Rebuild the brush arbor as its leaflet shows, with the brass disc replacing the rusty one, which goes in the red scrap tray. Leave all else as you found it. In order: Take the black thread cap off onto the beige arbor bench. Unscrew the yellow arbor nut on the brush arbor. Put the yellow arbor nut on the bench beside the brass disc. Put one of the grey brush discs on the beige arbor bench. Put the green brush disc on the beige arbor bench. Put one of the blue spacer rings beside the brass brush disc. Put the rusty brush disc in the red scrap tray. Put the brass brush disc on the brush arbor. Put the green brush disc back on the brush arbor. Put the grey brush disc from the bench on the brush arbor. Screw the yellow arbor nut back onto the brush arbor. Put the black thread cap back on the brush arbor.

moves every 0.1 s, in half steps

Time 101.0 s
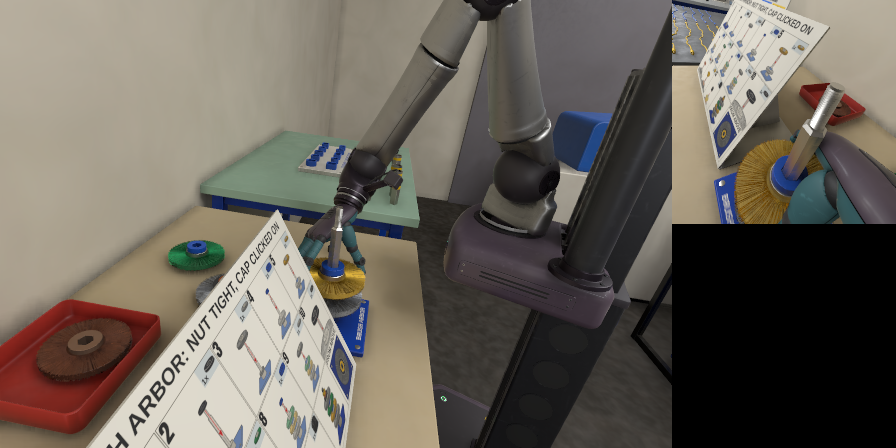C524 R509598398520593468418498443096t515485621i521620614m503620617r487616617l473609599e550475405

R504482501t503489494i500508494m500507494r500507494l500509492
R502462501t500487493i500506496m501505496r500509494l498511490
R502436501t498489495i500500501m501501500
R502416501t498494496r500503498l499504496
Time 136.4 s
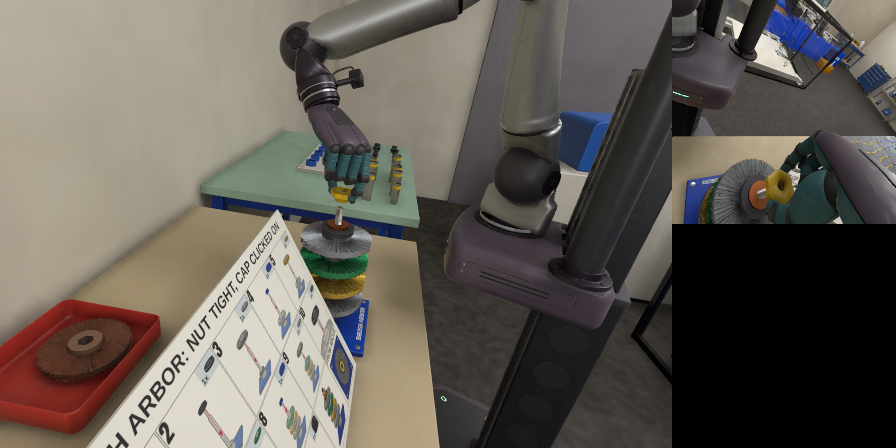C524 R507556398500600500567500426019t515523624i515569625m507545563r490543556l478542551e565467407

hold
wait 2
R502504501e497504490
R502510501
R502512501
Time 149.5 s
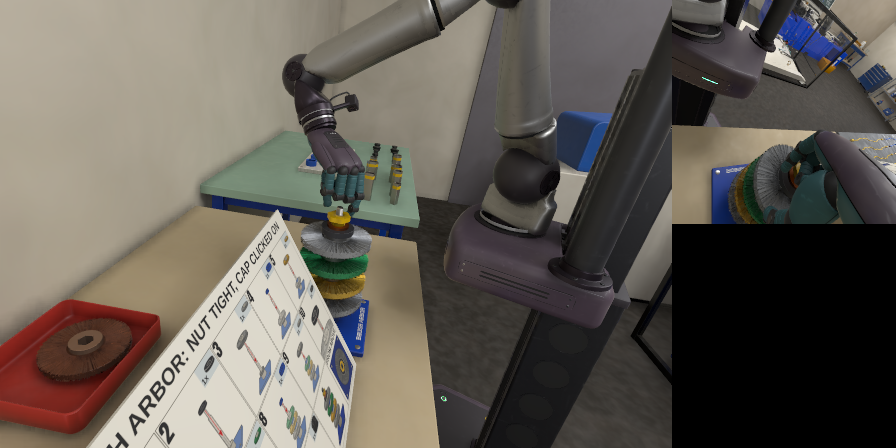C524 R508567408500600500567500426029t515516624i515575625m507544574r490540566l479539560e558470407

R504494413i500503500e518498476
R486494431
hold
R498496486
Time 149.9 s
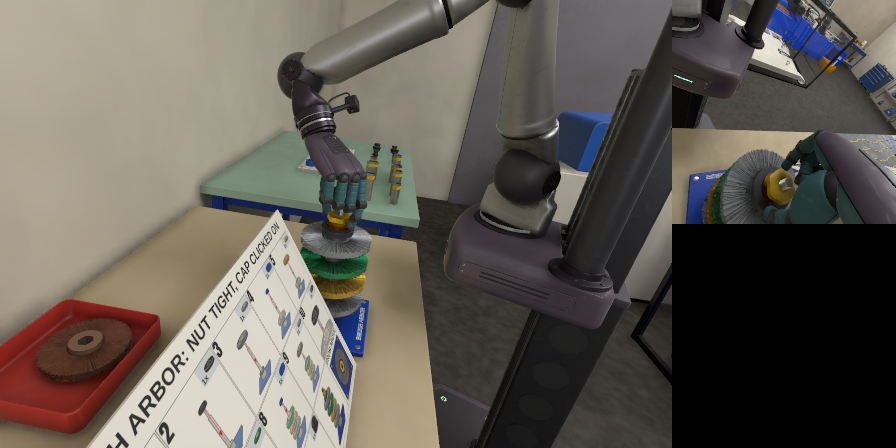C524 R507566398500600500568500426030t515516624i515577625m507544574r490540566l479539560e560470404

hold
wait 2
R502498501500498500500t500505500i500495500
R502498501500496500500
Rt500505500i500495500
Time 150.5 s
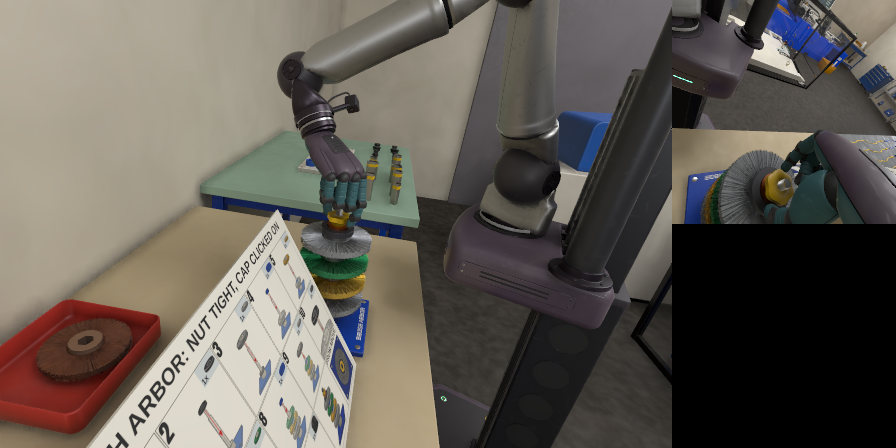C524 R507566398500600500568500427025t515519624i515574625m507544574r490540566l479539560e560470404

Rt500504500i500495500
Rt500504500i500495500
Rt500499500i500498500
Rt500510498i501490498m500500499r500500499l500500499
Rt501520495i503480494m500500497r500500497l500500498
Rt502529491i504472490l501500497
Rm500500497r500500497
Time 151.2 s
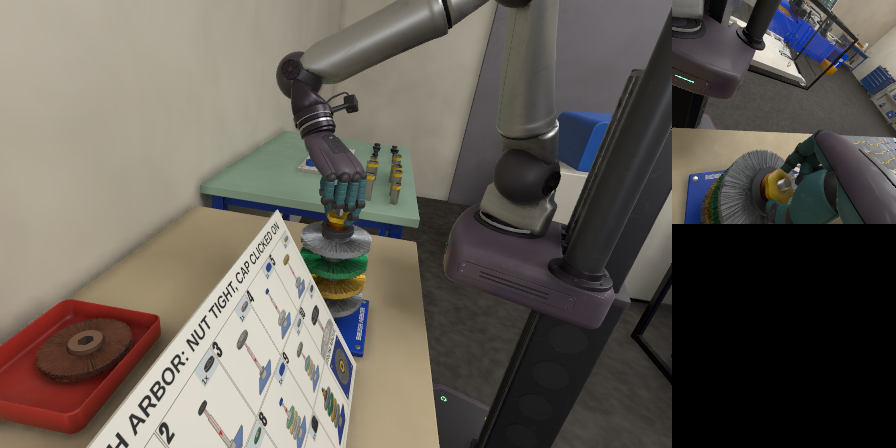C524 R507566398500600500569500427019t515523624i514569625m507544572r490540564l479539557e560470404

R502498501500508500500t502529491i504472490m500500497r500500497l501501497
R502498501500524500500t502528491m500500497r500500497
R502498501500548500500t502521495i504480495m500500497r500500497l500500498
R502498501500574500500t501515496i503485496m500500497r500500497l500500498
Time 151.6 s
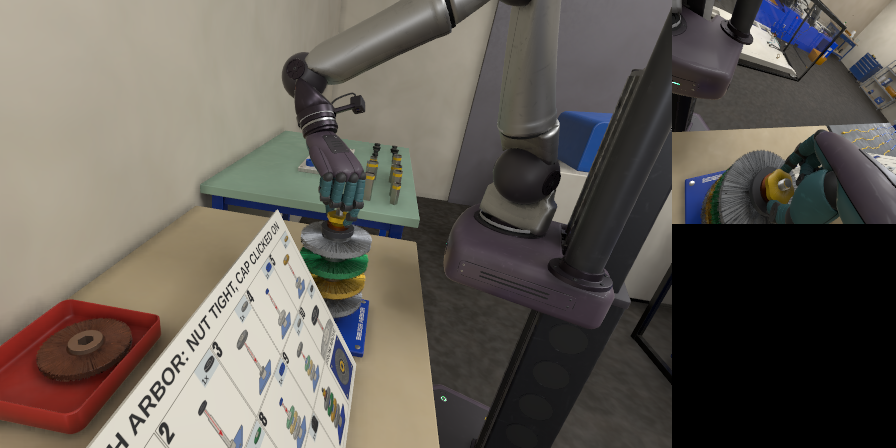C524 R507566398500600500557500418019t514523624i515569625m507544568r490540560l479539554e561469405

R501498502501592502500t503517496i503483496m500500497l500500498e552474520
R501498502501604502500t504520495i502480494m500500497r500501497l500501498
R501498502501608502500t505523494i502477493m500500497l500501498
R501498504498608501500t506525493i503475492
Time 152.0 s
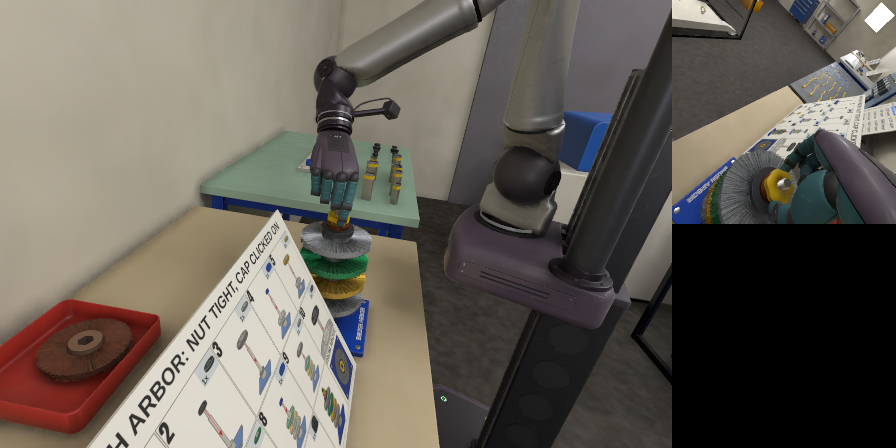C524 R507566398500600501505501400018t512524624i515569625m507544564r490541557l478540552e570465409

R503498503498608501500t508528491i504473490m500501498r500501499l500501499
R503498503500608500500
R503498503501596502500r500501499l500501499
R503498503501576502500t510527491r499501499
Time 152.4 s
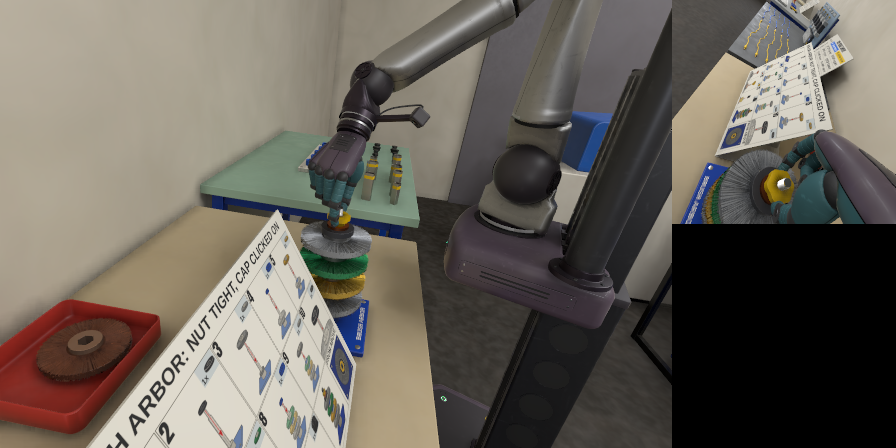C524 R507566398501600500451500413018t509525623i518569625m507545563r490542556l478541551e584460416

R503498503501556502500t512527491r499502499
R503498503501544502500
R503498503501538502500t514527491
R503498503501536502500
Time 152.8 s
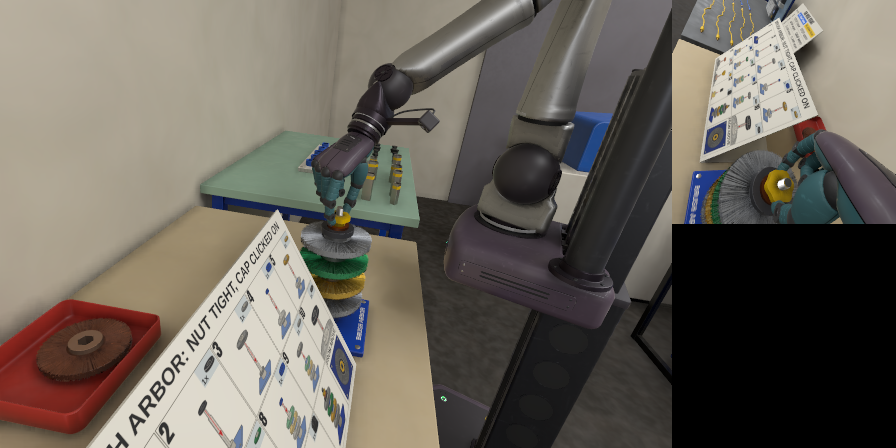C524 R507566398500600500431500427017t509525623i519569625m507545563r490543556l478542550e591459422

R501498504500534500500t515527491
R501498504500528500500
R501498504502522499500t516527491
R502498501500498500500
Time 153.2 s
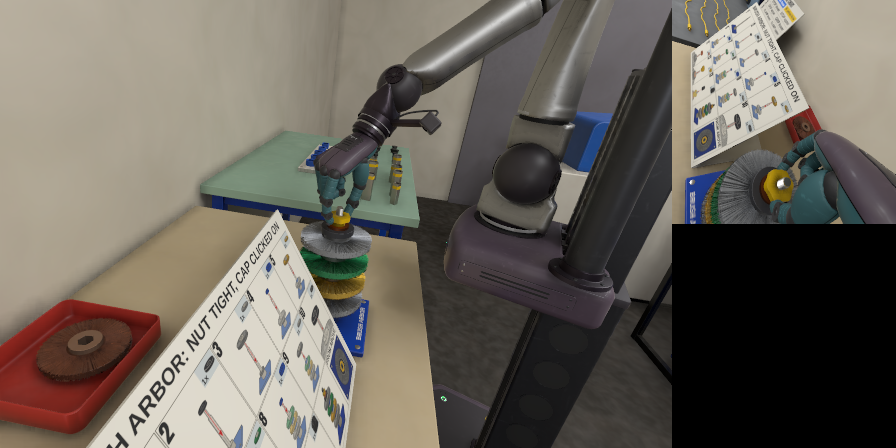C524 R507566398500600499421500438018t512525624i519570625m507545563r490543556l478542550e594459424

hold
Rt515527491i500472490
hold
hold
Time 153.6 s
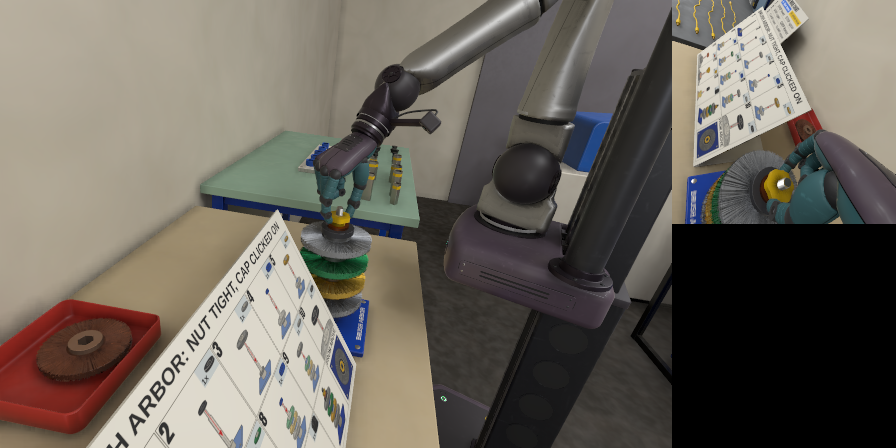C524 R507566398500600499425500434019t516524624i514570625m507545563r490543556l478542550e594459424

Rt510523493i502478493
R502498501500500500500t503509498i502491498
Rt498499500i501501500
R501494502t499497500i502503500
R501482502t499495500i500504500
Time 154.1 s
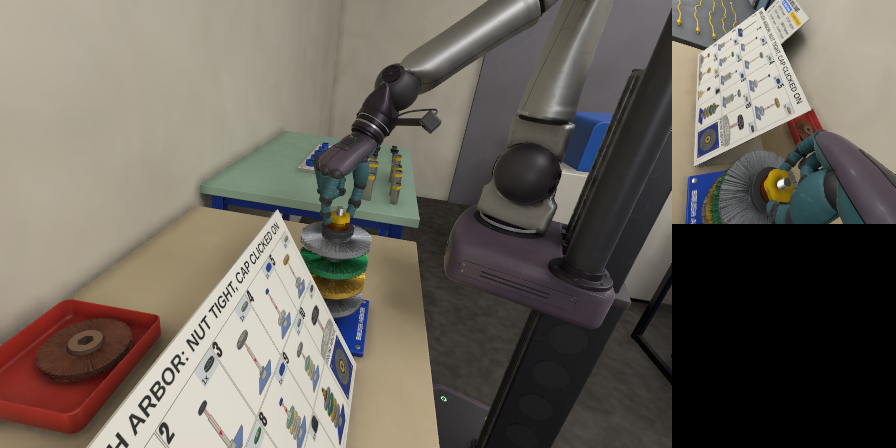C524 R507566398500600499425500434022t514522624i516573625m507545563r490543556l478542550e594459424

R501466502t500485500i500514500m500499505r500499502l500499501
R502448501t500487500m500498507r500498506l501498505
R502436501t501491500i500508500m500499508r500498504l500498504
R502436501m499500506r500499507l501499506
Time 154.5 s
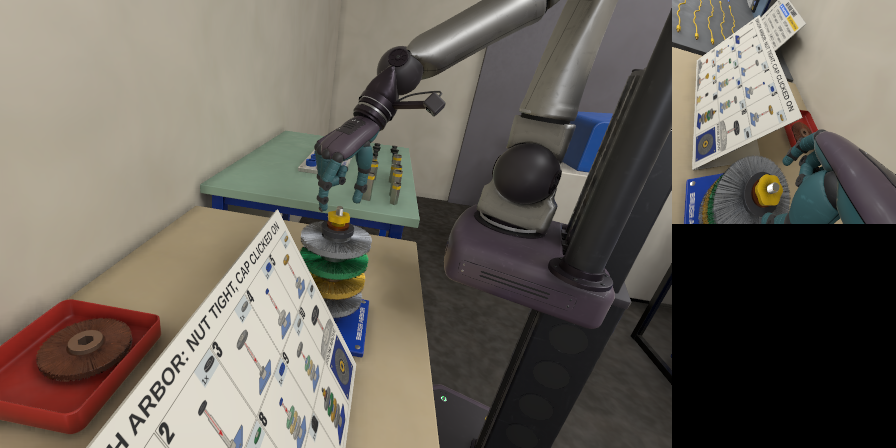C524 R507558398500600499425500434040t515509624i515585625m507543570r490541560l478540555e598459428

R502446501m499500505r500499505
R502466501r500499505l501500504
Rt500501500r500500502
hold
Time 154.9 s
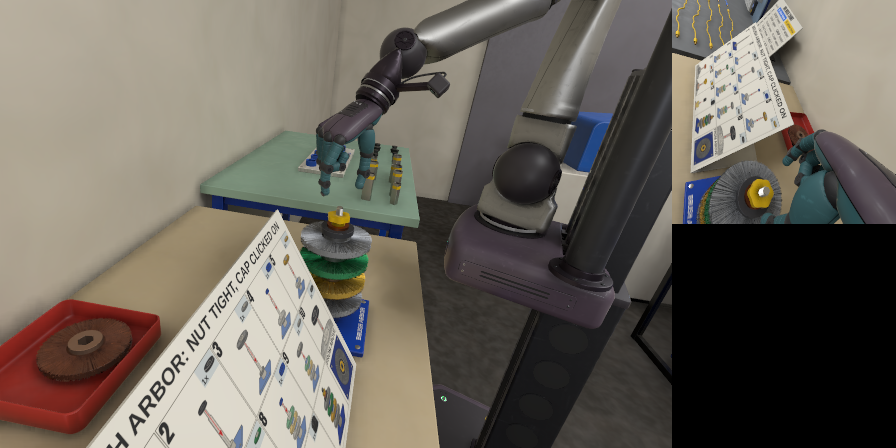C524 R507553398500600499425500434040t515509624i515585625m506543574r490540566l479539559e602459432

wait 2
Rt500499500i500501500m500500501
Rt500495501i501506501m500501512
Rt500487501i504514501m499512533
Rt500482499i506517499m499542547
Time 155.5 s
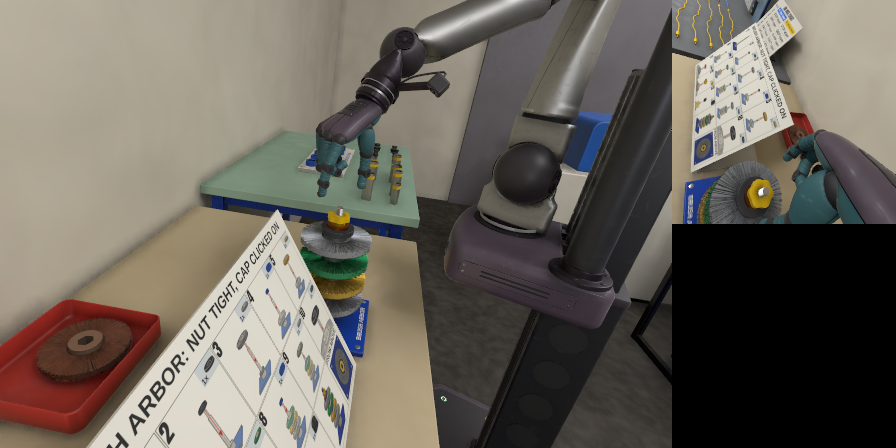C524 R507552398500600499425500434056t515500625i518596627m505547597r490540566l479539559e602459432

Rt500484498i507514498m500555538
Rm502550518
Rm502528503
Rm501512499
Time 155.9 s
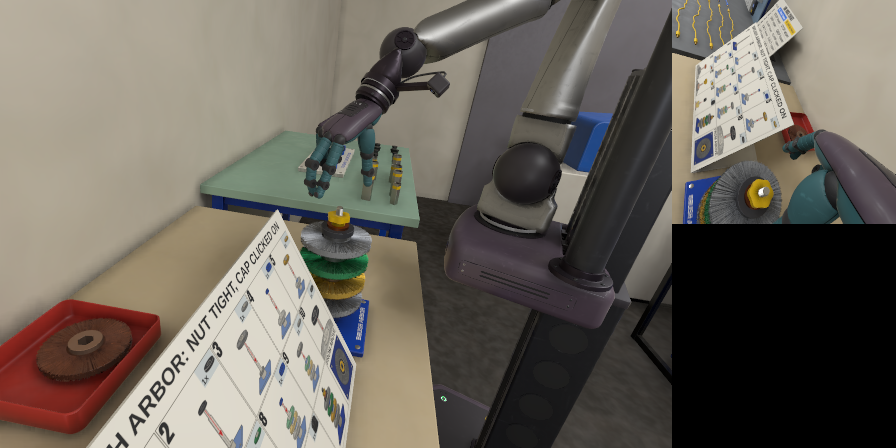C524 R507553398500600499425500434096t515488623i523604625m506604626r490540566l479539559e602459432

hold
R503494510500502500500t500511501i500488500m500489499
R502488522500506500500m500488500
R503494547500510500500t500515501i500489500m500488500
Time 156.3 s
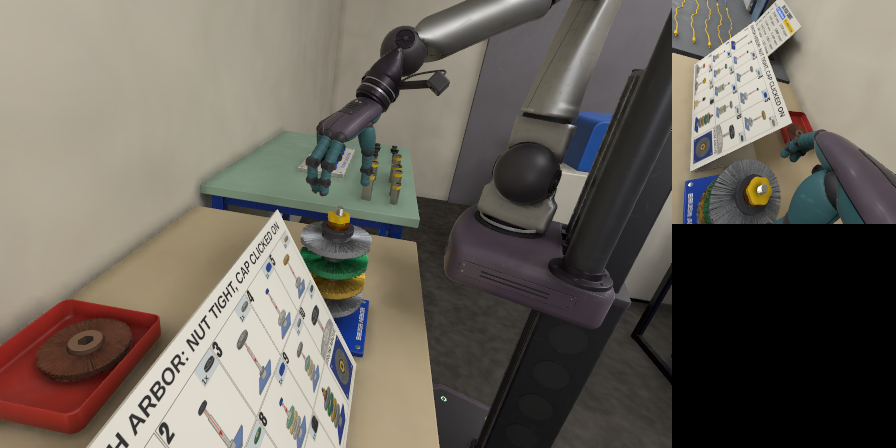C524 R507552400500600499424500436081t515498624i523593625m506596625r490540566l479539559e603459433

R503512576500516500500t500512500i500489500m500488500
R504538601500520500500t500513500i500487500m500488500
R504558615501522502500t500511500m500488500
R503572620501524502500t500505500i501500500m500498500
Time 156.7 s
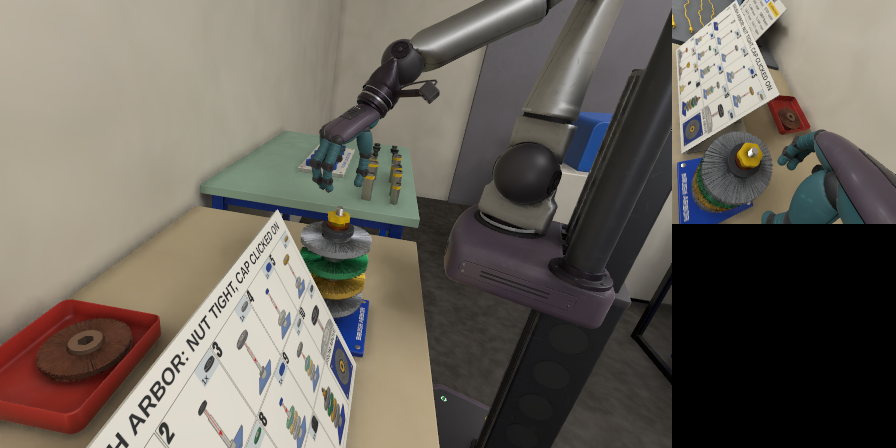C524 R507557415500600499417499444054t515512624i523580625m506582625r490540566l479539559e604459433

R504580622502524499500t501514499i500496500m500495499r500500498l500500499
R503586620502526499500t500501500i500498500m500498500r500499500l500500501
R505588619502526499500t500511499i499491499m500492499r500500499l500500499e377508413
R505590617502526501500t499496500i501500500m500499500r500500501l500500501e351522418
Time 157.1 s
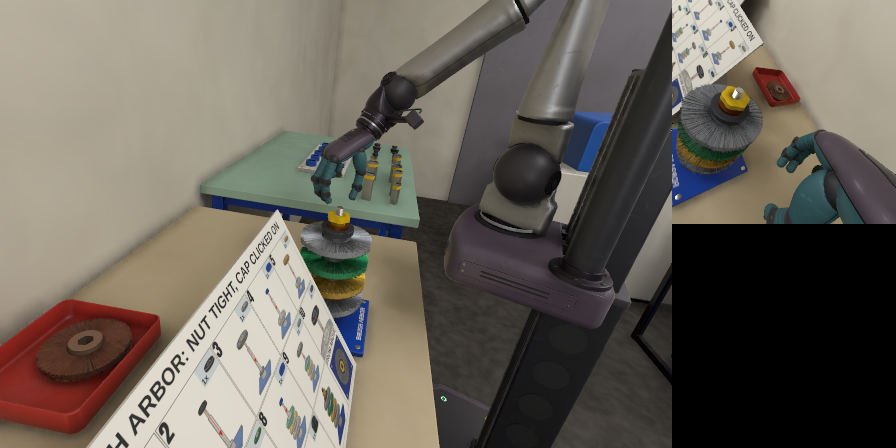C524 R508571433501600499410500456042t515520624i523576625m506577625r490540565l478539559e591459423

R502592616502524501500i500501500e332536438
R502596614502524501500m500502501e324550467
R503598612501524502500e324562497
R504602609501526502500i500501500e329574520
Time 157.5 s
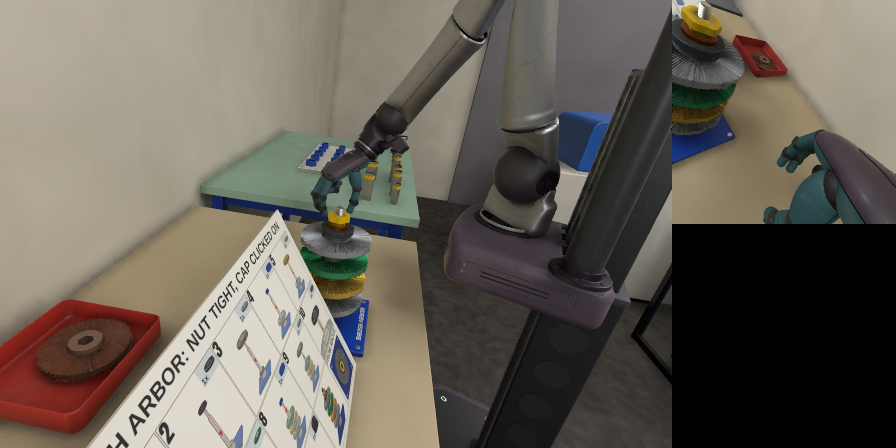C524 R508586451500600500405500468048t515515624i523578625m506579625r490540566l478539560e564466415

R505604605501526502500
R505604596501524502500
R505600584501522502500
R504588565501520502500
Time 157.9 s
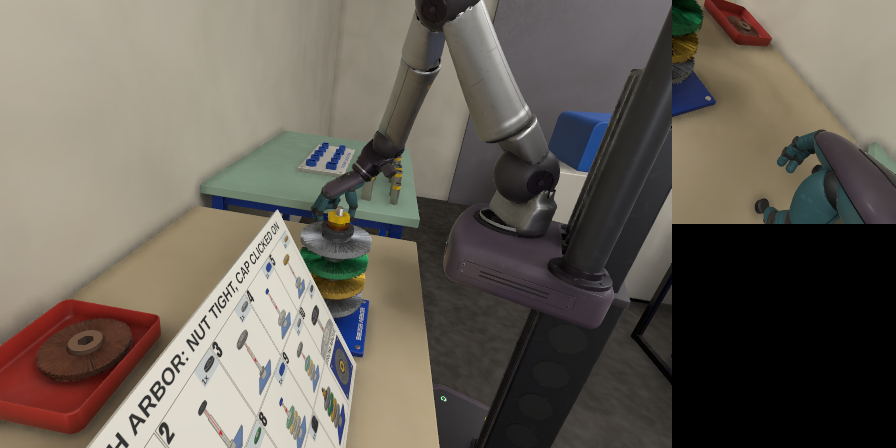C524 R508603466500600499402500481049t515515624i524579625m506579625r490540566l478539560e540479422

R504572544501516502500
R503550526
R503528512502506499500
hold
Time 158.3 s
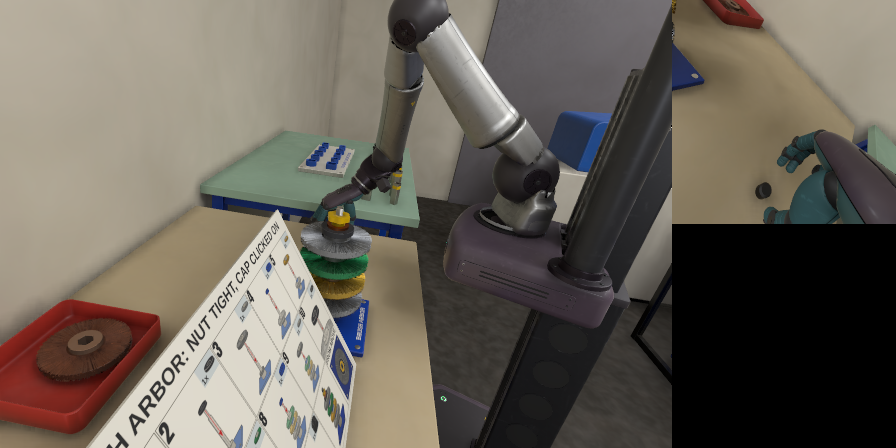C524 R509611471500600500401500487049t515515624i524579625m506579625r490540566l478539560e531487428

hold
R502500499500500500500
hold
R502502499t500505500i500495500m500495500
R502518499e484520501
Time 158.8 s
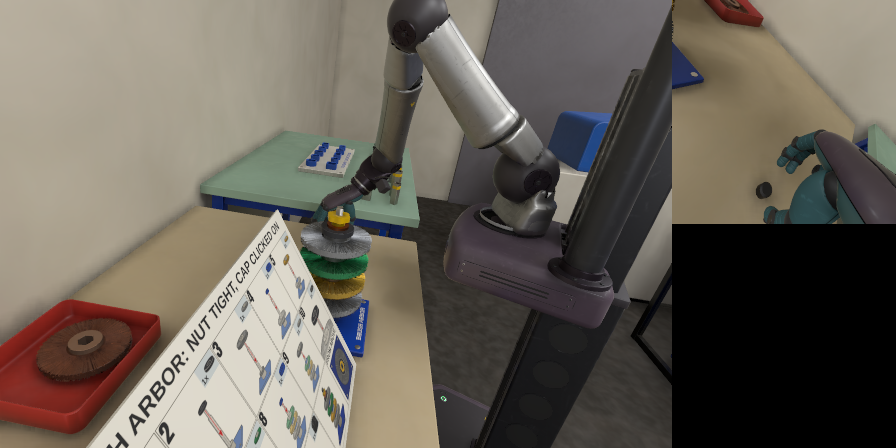C524 R509611470500600500401500487045t515517624i524577625m506576626r490540566l478539560e531488428

R503536497i500495500m500495500e470536504
R501548498t500504500i500495500m500495500
R501548498
R502534499t501500500i500501500m500499500
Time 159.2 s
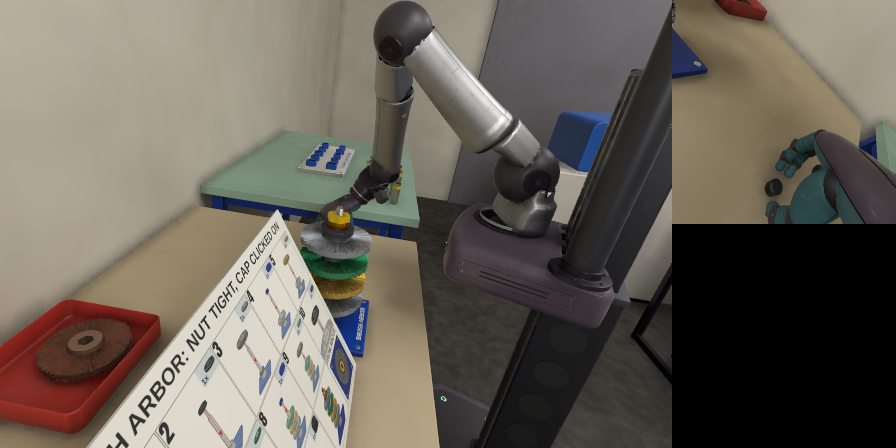C524 R508618470500600500401500487034t515522624i524571625m506571625r490540566l478539560e526493429

Rt501506499i500497500m500496499l501500499
Rt500502500i500499500m500499500l501500500
Rt500508498i500495499m500495498r500500499l501500499
Rt500499501i500501500m500502500r500500501l500500501
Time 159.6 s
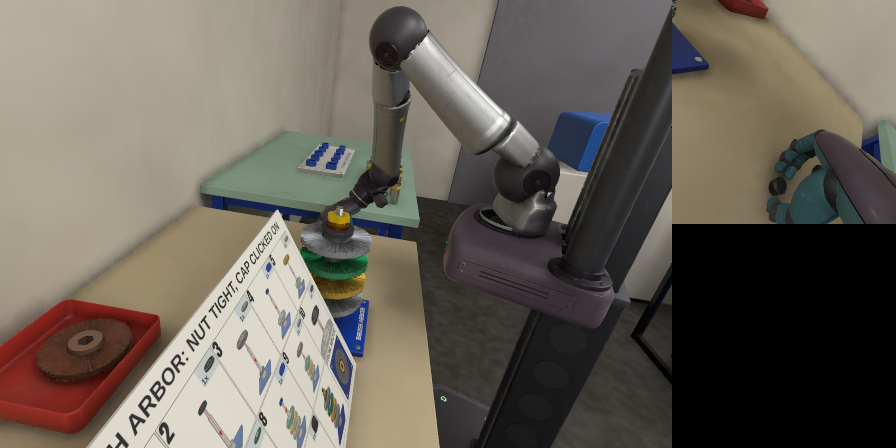C524 R509620470500600500401500487027t515526623i524569625m506568624r490540565l479539559e525496430

Ri500501500
Rt500501501i500497501m500497501r500500501
Rt500504500i500496500m500496500
Rt500505500i500495500
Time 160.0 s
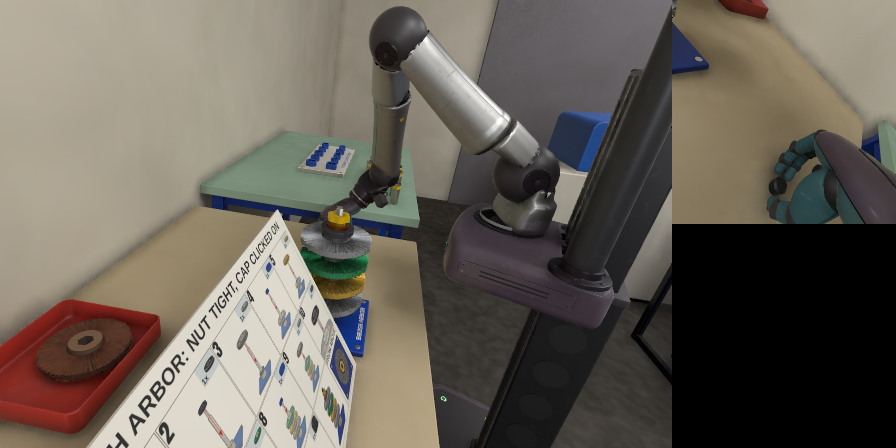C524 R509620470500600500401500487024t515527624i524566625m506566625r490540567l479539560e525496430

Rt500504500i500494500m500495500
Rt500504500
Rt500504500i500495500m500496500
Rt500504500i500494500m500495500
